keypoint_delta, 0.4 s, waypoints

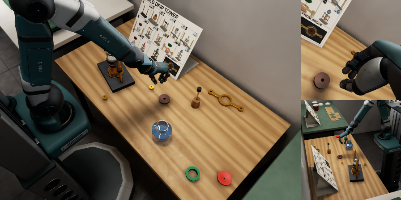R 34 774 636, -1 100 1, 90 0 43, 10, tips 15 34 125, 24 59 125, 6 59 125. Base. Camera 966, 0 82 57, 100 0 0

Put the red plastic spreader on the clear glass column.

R586542381503501508500500490t500500500i500500500m500500500
